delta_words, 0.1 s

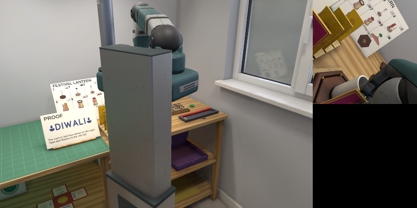R -113 580 1334, 16 98 15, -54 -4 84, 2, tips 15 38 124, 21 55 125, 4 55 125. Base. Camera 729, -1 37 93, 100 1 0

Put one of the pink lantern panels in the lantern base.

R right 0 open 3t500498500i500502500m500502500 B500500500
